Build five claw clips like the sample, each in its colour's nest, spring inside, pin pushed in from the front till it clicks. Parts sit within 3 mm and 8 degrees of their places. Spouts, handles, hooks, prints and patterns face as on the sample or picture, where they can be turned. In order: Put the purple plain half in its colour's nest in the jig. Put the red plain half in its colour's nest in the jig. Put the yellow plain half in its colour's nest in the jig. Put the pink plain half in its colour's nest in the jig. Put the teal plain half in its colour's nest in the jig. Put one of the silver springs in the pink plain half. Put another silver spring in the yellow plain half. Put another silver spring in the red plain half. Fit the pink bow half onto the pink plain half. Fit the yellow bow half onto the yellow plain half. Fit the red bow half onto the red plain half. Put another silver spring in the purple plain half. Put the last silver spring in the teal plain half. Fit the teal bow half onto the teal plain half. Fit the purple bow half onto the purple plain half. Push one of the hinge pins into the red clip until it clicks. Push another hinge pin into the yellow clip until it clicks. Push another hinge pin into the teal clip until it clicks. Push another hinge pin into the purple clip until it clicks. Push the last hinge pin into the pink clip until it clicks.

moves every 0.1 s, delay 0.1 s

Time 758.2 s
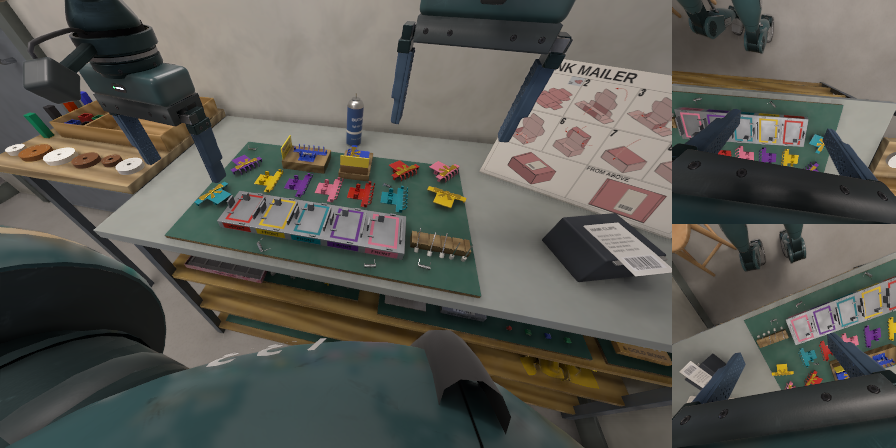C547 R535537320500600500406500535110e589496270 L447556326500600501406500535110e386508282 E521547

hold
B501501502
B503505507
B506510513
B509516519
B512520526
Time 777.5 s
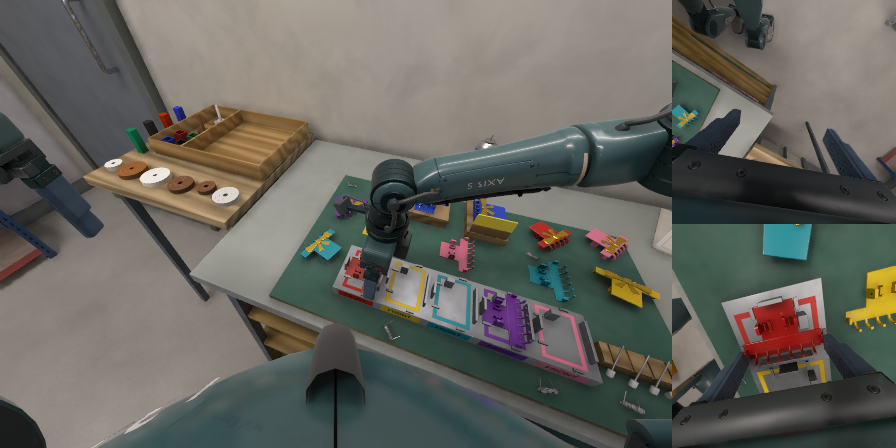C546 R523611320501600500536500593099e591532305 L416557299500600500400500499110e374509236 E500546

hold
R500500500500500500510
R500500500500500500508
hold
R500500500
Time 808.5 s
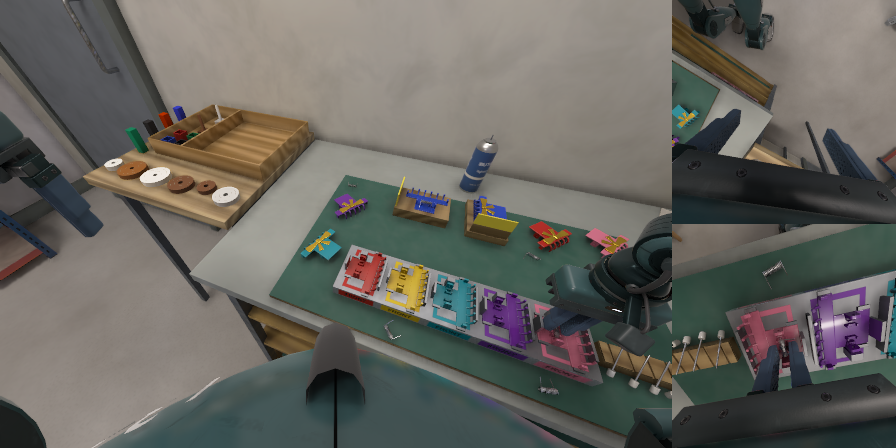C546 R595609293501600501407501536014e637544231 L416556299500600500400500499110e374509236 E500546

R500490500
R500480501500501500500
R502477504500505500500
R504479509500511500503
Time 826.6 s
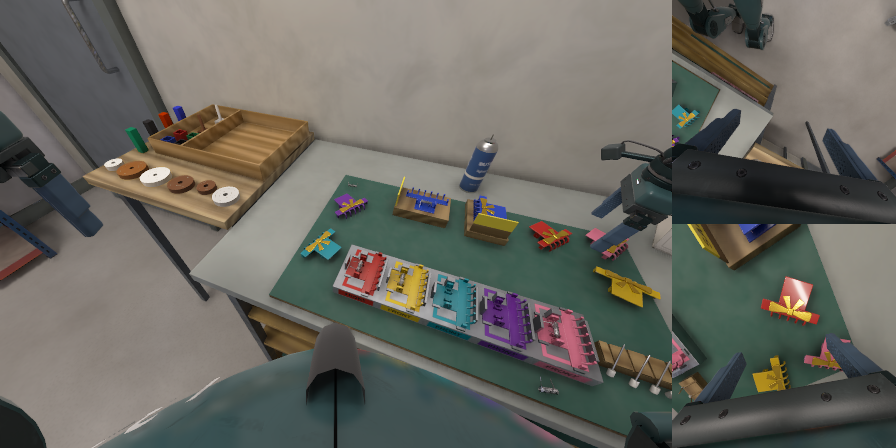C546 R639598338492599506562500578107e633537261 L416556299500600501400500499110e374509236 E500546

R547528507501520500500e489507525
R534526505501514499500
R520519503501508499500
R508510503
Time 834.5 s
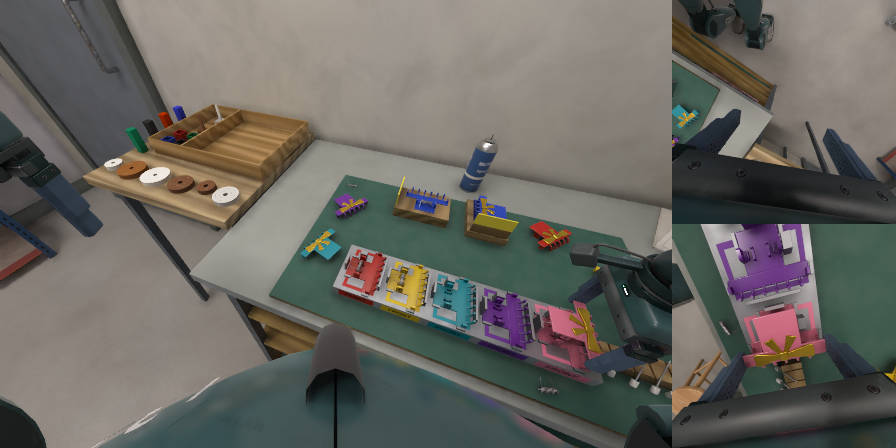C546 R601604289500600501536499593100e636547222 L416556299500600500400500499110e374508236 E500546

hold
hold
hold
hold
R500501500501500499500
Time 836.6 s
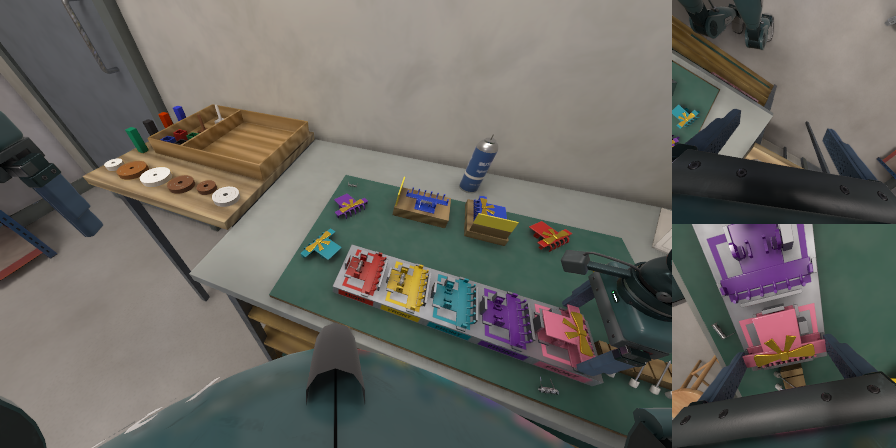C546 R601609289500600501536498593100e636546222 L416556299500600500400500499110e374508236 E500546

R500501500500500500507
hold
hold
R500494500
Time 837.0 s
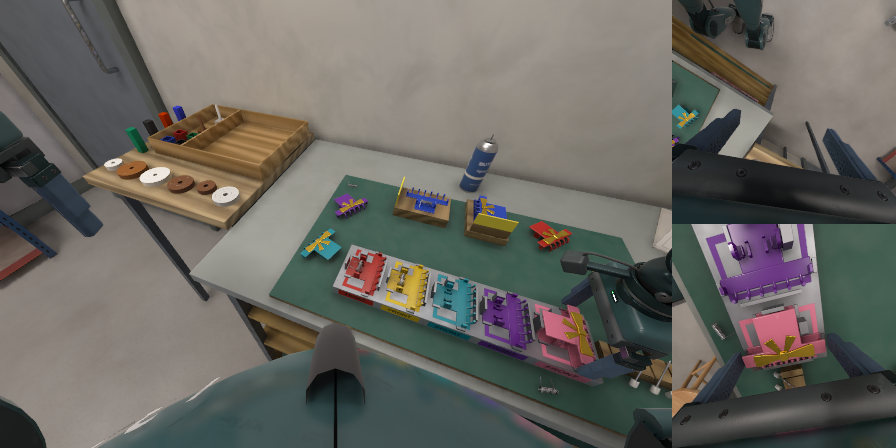C546 R601609289500600501536499593110e636546222 L416556299500600500400500499110e374508236 E500546

R500484500
R503480502500497500500
R509483506500492500500
R521490512500485500500
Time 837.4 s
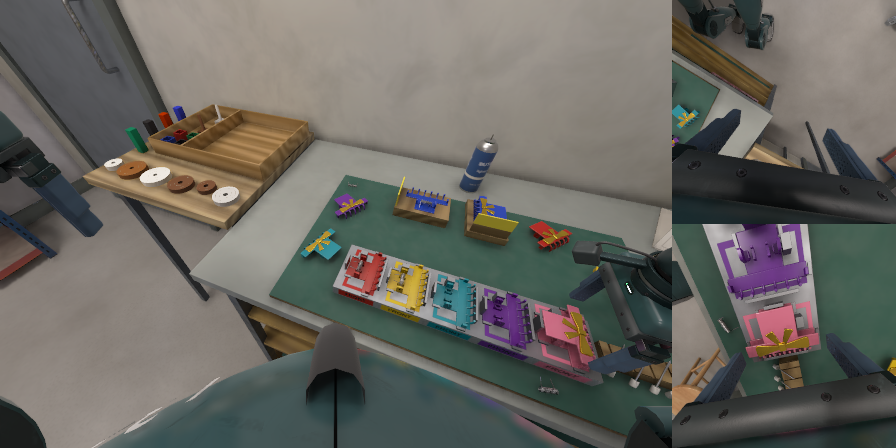C546 R603602290500600502531498595107e636546222 L416556299500600500400500499110e374508236 E500546

R533496520500476500500
R543499526499468500500
R550500530499462499500
R554501532500459499500
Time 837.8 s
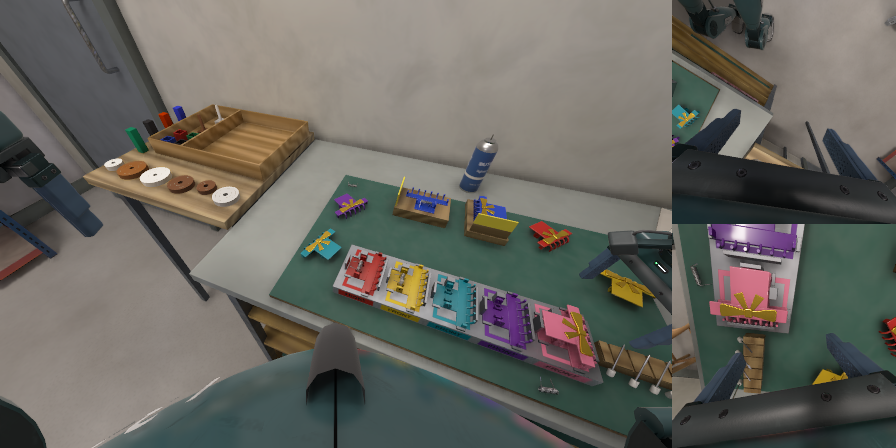C546 R618601299499600501494499600107e636545225 L416556299500600501400500499110e374508236 E500546

R555501532500458499500
R552507530500460499500
R546517528500464499500
R538522522499472499500
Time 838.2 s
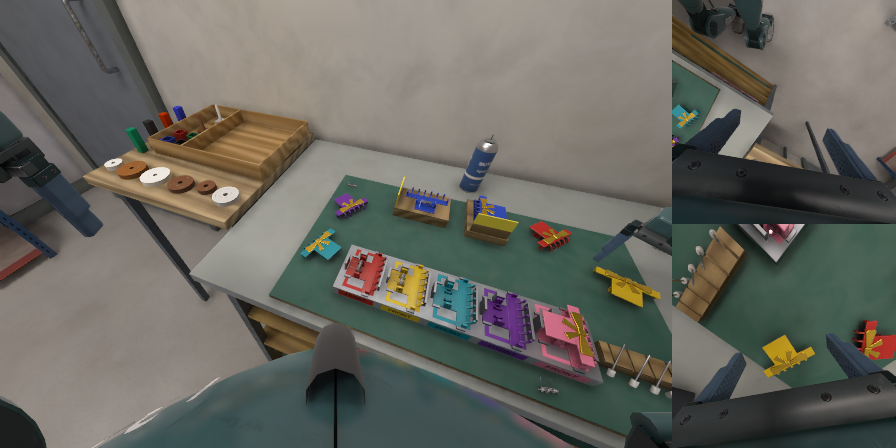C546 R643604314499600500434499575107e637541240 L416556299500600501400500499110e374509236 E500546

R525520514500481499500
R513514507500489499500
R505506503
hold
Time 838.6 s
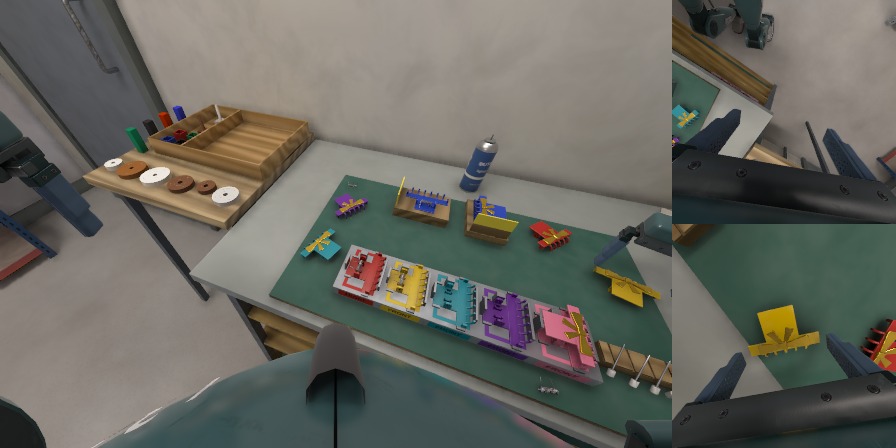C546 R650610318499600499421500561107e636541246 L416556299500600501400500499110e374509236 E500546

hold
hold
R500507499
R500513499501501499500
R501514500
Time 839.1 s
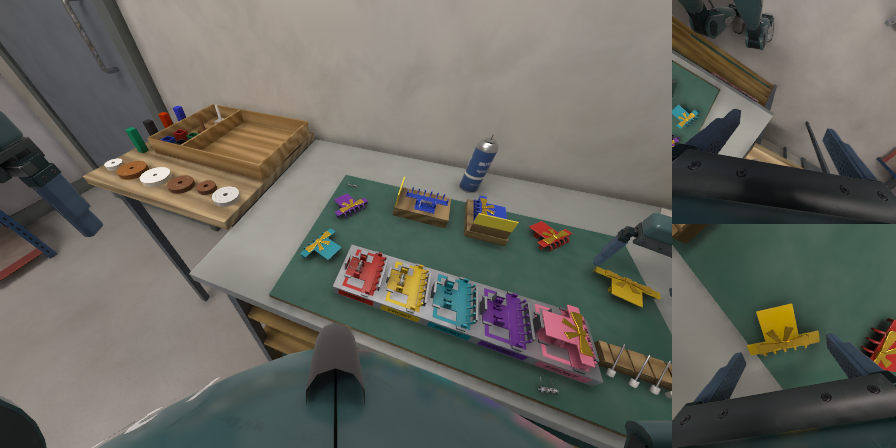C546 R650611318500600500421500561107e636541246 L416556299500600500400500499110e374508236 E500546

R501511500500500500500
R500507500
R499503500500500500492
R499501500
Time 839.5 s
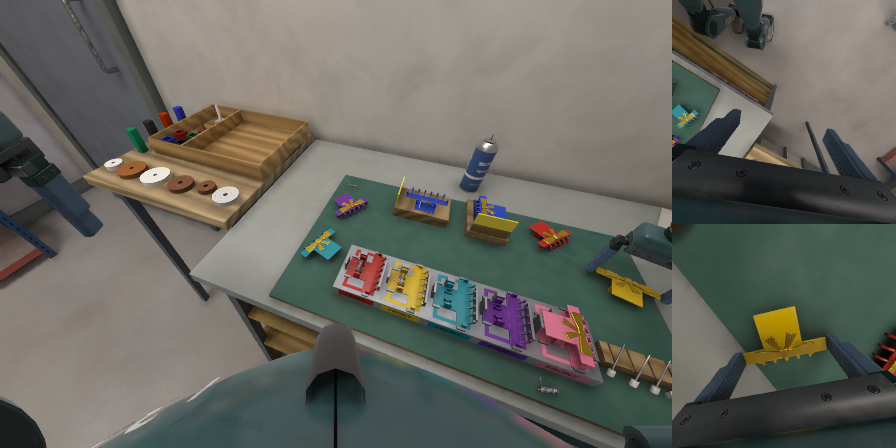C546 R650616318500600500421500562107e636541247 L416556299500600500400500499110e374508236 E500546

R500501500
R500501500500500500492
hold
R500501500500500500492
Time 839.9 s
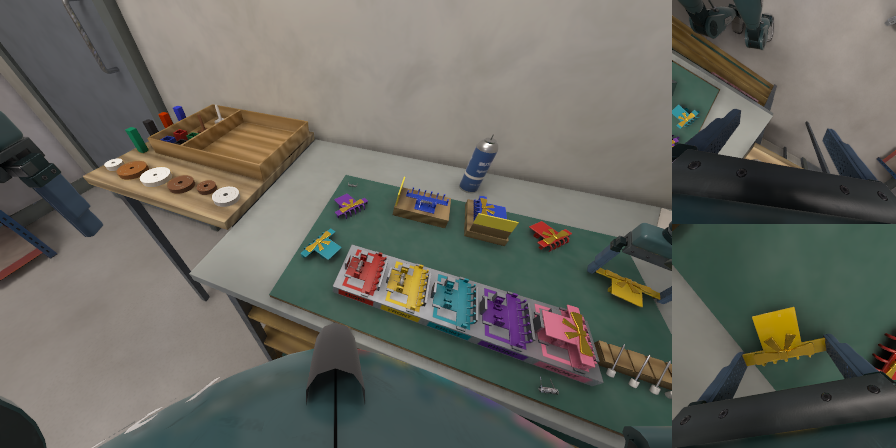C546 R650616318500600500421500562100e636541247 L416556299500600500400500499110e374508236 E500546

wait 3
R499491500
R495480500500502500500
R484468500500506500500
R471463499500510500500
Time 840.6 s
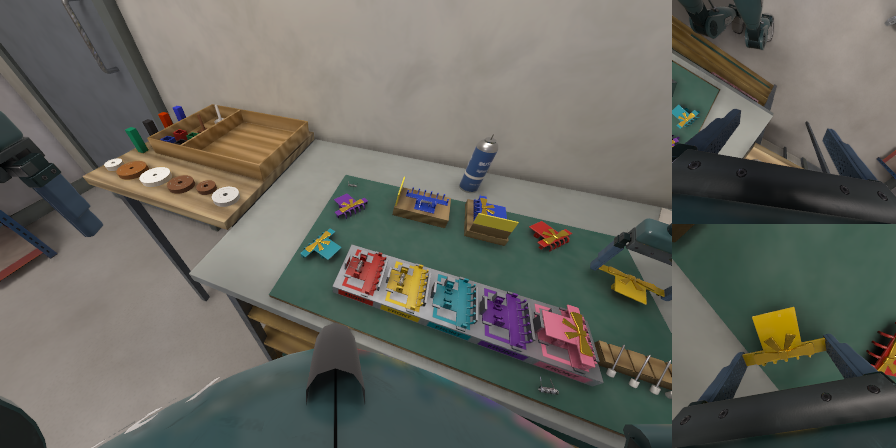C546 R649612318500600500422500563100e636541246 L416556299500600500400500499110e374508236 E500546

R457472498500514500500
R447486498500518501500
R441495498500520501500
R438499498500520501500
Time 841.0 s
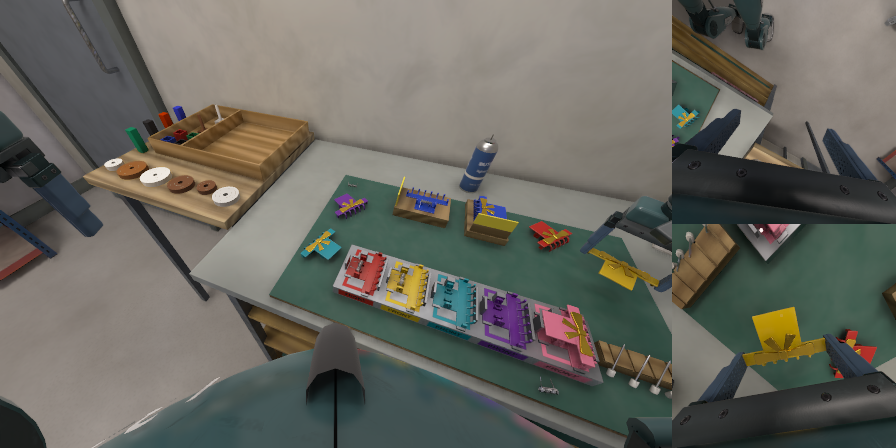C546 R629600317501600500440500580100e637540243 L416556299500600500400500499110e374508236 E500546

R437501497500521501500
R437501497500521501500
R437501497500521501500e495494526 Le500500500
R438500498500521501500e493492531
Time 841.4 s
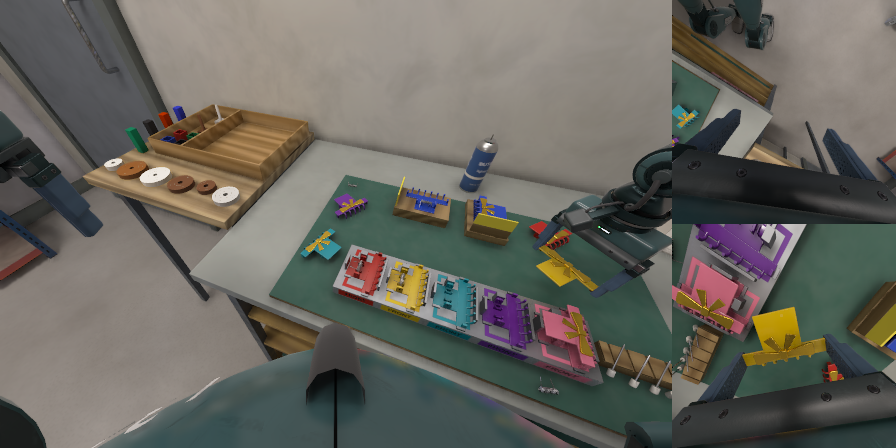C546 R601600316501600500467500594100e635539251 L416556299500600500400500499110e374508236 E500546

R438499498500521501500e489492537
R438501497500521501500e486492540
R438501497500521501500e481493544
R438500497500521501500
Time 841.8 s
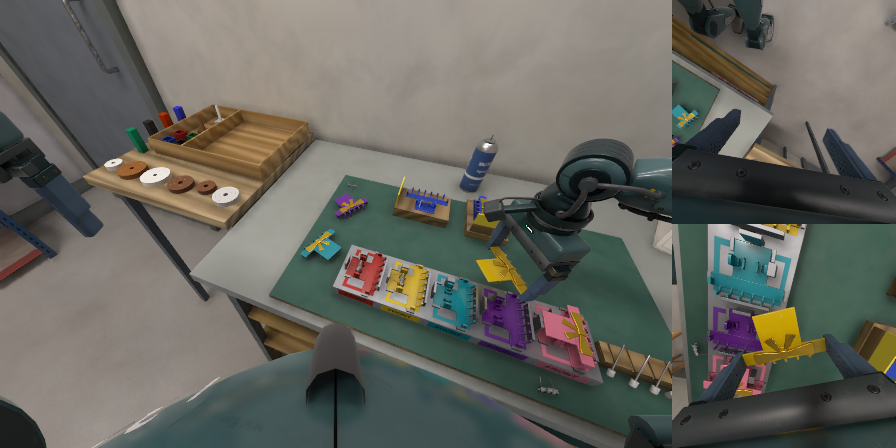C546 R574600314501600500497500600100e629535269 L416556299500600500400500499110e374508236 E500546

R439499498500521501500
R442500497500520501500
R453500498500517500500
R465501499500513500500
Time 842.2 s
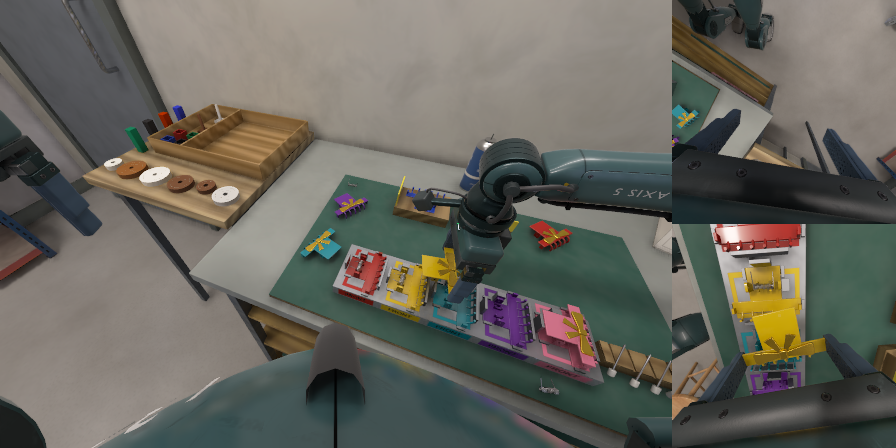C546 R551600313501600500524500597100e619534284 L416556299500600500400500499110e375508236 E500546

R480504500500507501500
R492507500500503501500
R498507500
R500506500
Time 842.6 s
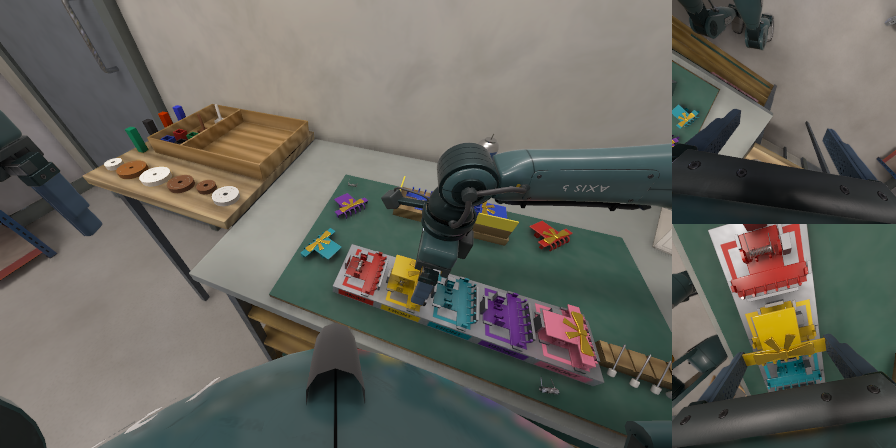C546 R541602313500600500536500593100e612535292 L416556299500600500400500499110e375508236 E500546

R500504500
R500503500
R500503500
hold
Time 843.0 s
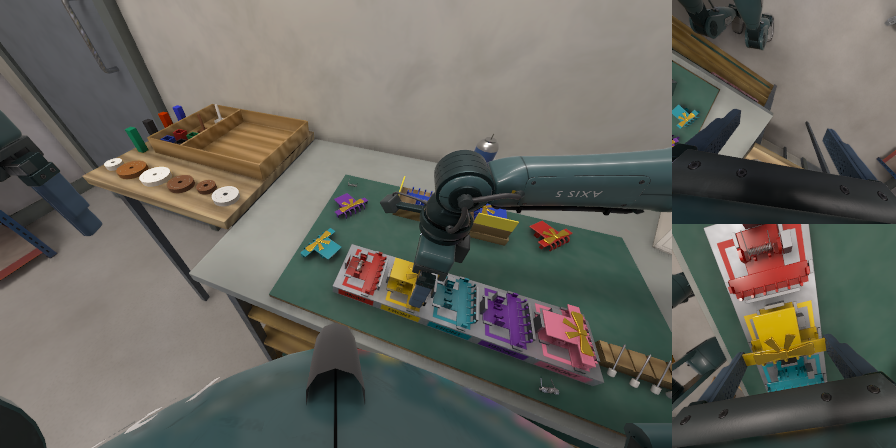C546 R541604313500600500536500593100e612536292 L416556299500600500400500499110e374508236 E500546

hold
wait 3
R500501500
hold
R500502500
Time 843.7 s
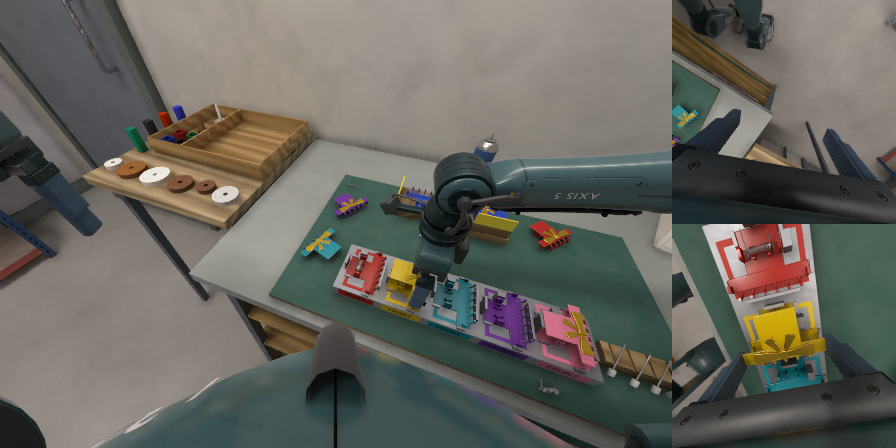C546 R541604313500600500536500593100e612536292 L416556299500600500400500499110e374508236 E500546

R500502500
R500502500
R500502500
R500503500
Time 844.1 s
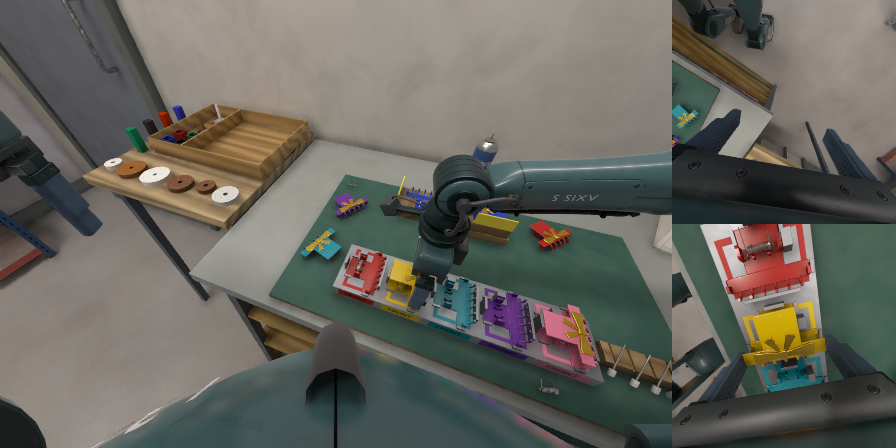C546 R541605313500600500536500593100e612536292 L416556299500600500400500499110e374508236 E500546

R500503500
R500503500e499498501
R500503500
R500503500
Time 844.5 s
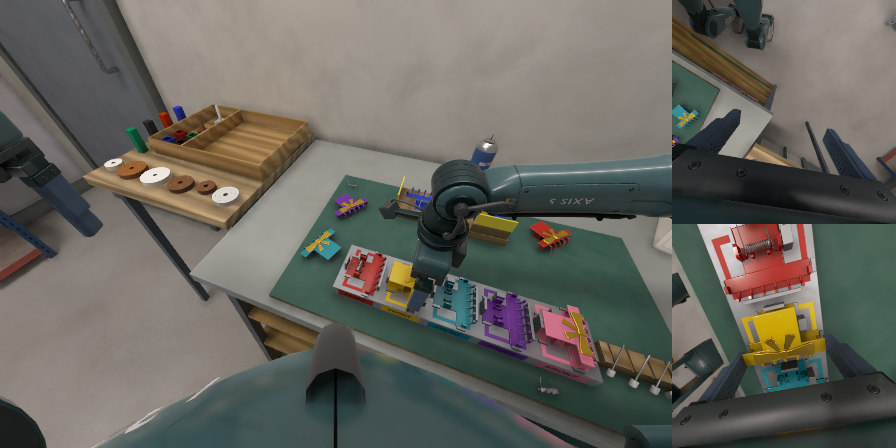C546 R541608313500600500536500593100e611537293 L416557299500600501400500499110e374509236 E500546

R500504500
R500503500
R500503500
hold
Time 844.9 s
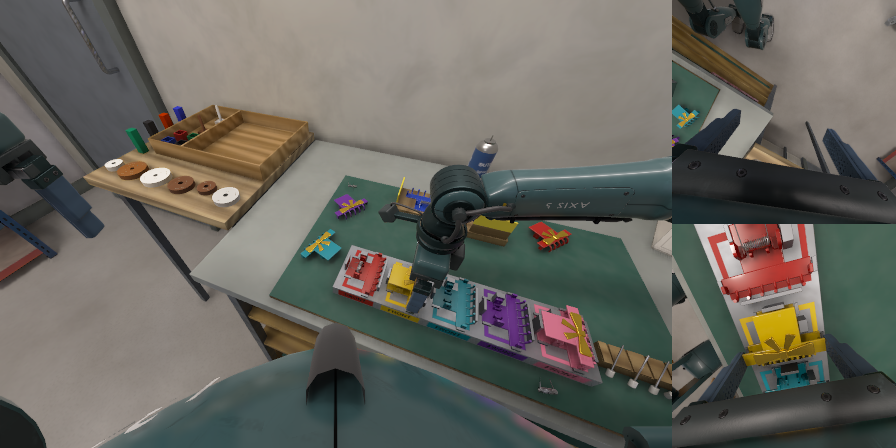C546 R541609313500600500536500593100e611538293 L416557299500600500400500499110e374509236 E500546

hold
hold
R500500500500500500510
R500500500500500500507
hold
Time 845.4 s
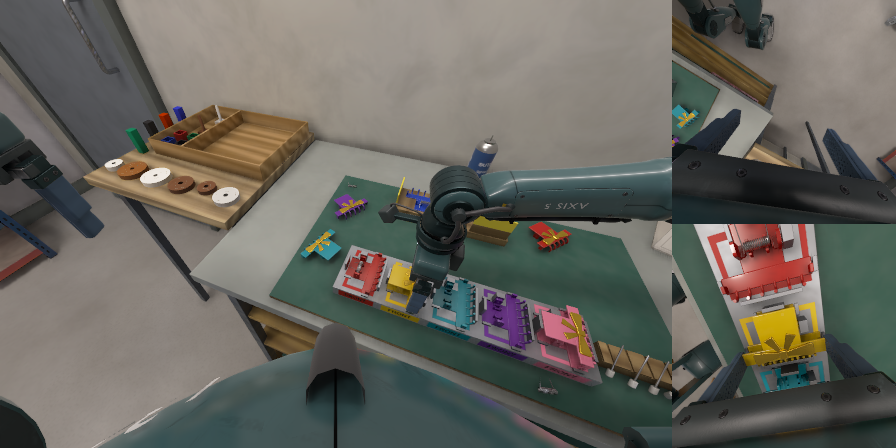C546 R541609313500600499536501593105e611538293 L416557299500600500400500499110e374509236 E500546

hold
R500495500
R500486500
R503477501500501500500
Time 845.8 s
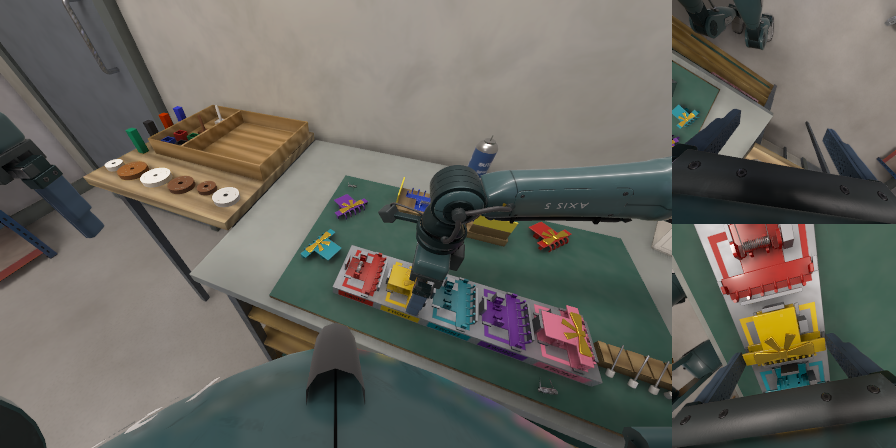C546 R541608313500600499536500593107e611537293 L416557299500600500400500499110e374509236 E500546

R510472503500502500500
R520476507500505500500
R534488513500508500500
R545497518500511500500
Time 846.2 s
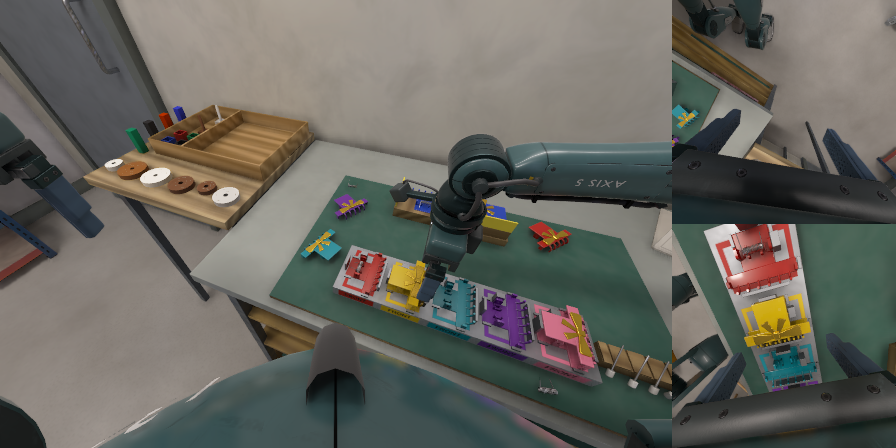C546 R546598314500600500539500592107e615533289 L416557299500600500400500499110e374509236 E500546

R553500520500513500500
R557500521500514499500e521503470
R559500521500514499500e516501474
R559500521500514499500e513502477
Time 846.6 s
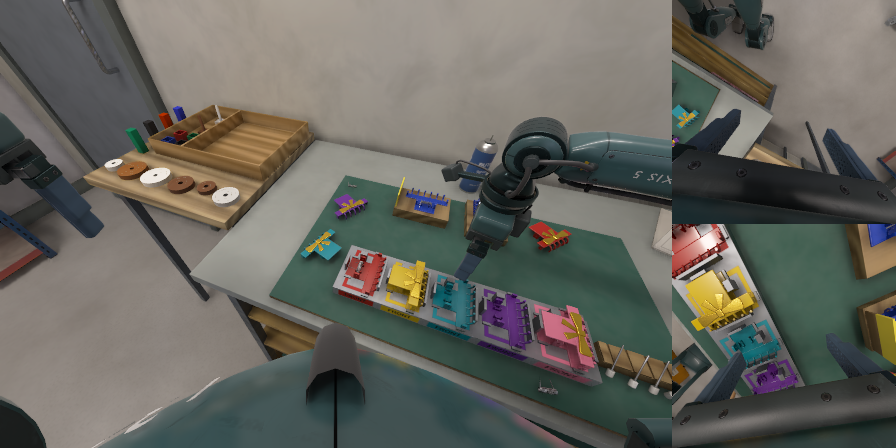C546 R571597324500600500558500581107e627535273 L416556299500600500400500499110e374508236 E500546

R559500522500514500500e510503481
R558500522501514500500e507504486
R558500522501514499500e504502492
R558503522500514499500e501502498
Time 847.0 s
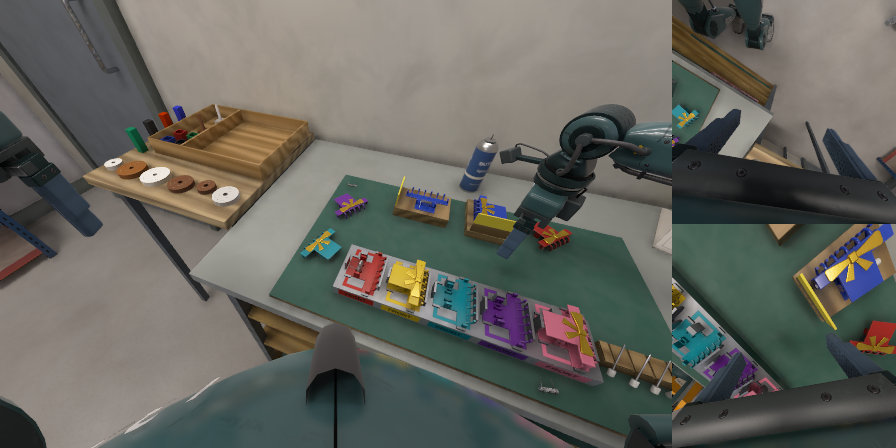C546 R596597334499600500574501567107e630536267 L416556299500600501400500499110e374508236 E500546

R558506522500514499500e499502502
R555514521500514499500e496504509
R550526519501512499500e494506514
R540531515501509499500
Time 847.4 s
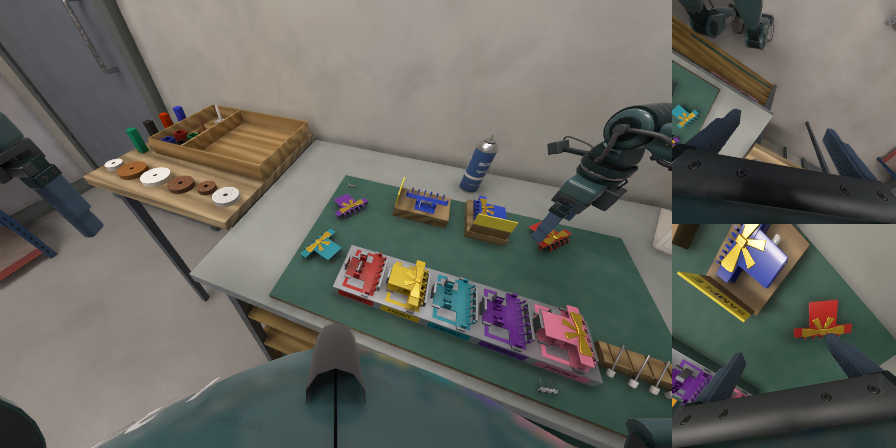C546 R618600342499600499585501552107e629537269 L416556299500600501400500499110e374509236 E500546

R527525511501506499500
R514515507501504499500
R504506503
R500502501500500500500
